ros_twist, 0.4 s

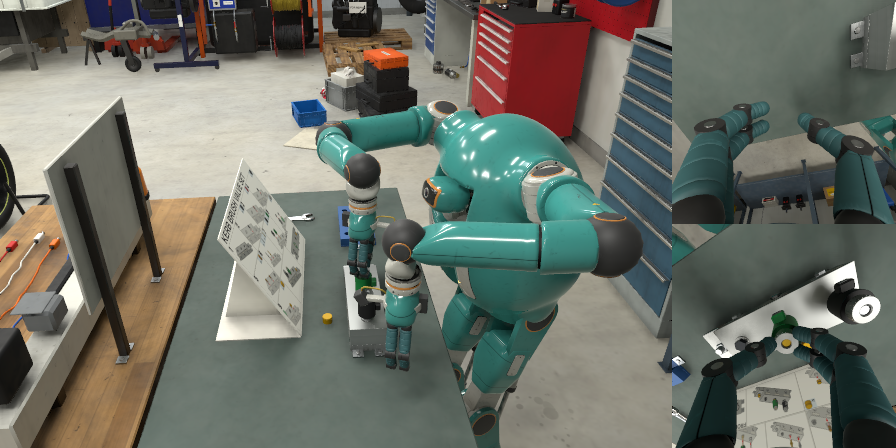R 390 94 134, 0 0 -100, 63 78 0, 17, tips 0 -17 145, 12 17 146, -12 17 146. L 426 375 134, 0 0 -100, -55 -83 0, 31, tips 0 24 145, 12 -24 147, -12 -24 146. Base. Camera 755 1065 830, -26 -83 -49, -95 32 -4

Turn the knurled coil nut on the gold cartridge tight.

right_twist: {linear: {x: -0.003, y: 0.004, z: 0.000}, angular: {x: 0.00, y: 0.01, z: -1.28}}
right_gripper: {position: 0.002}
right_thumb: {thumb_x: 0.000, thumb_y: 0.002, thumb_z: -0.001}
right_index: {index_x: 0.000, index_y: 0.000, index_z: 0.000}
right_middle: {middle_x: 0.000, middle_y: 0.000, middle_z: 0.000}
left_twist: {linear: {x: 0.000, y: 0.000, z: 0.000}, angular: {x: 0.00, y: 0.00, z: 0.00}}
left_gripper: {position: 0.031}
left_thumb: {thumb_x: 0.000, thumb_y: 0.000, thumb_z: 0.000}
left_index: {index_x: 0.000, index_y: 0.000, index_z: 0.000}
left_middle: {middle_x: 0.000, middle_y: 0.000, middle_z: 0.000}
cmd_vel: {linear: {x: 0.000, y: 0.000}, angular: {z: 0.000}}
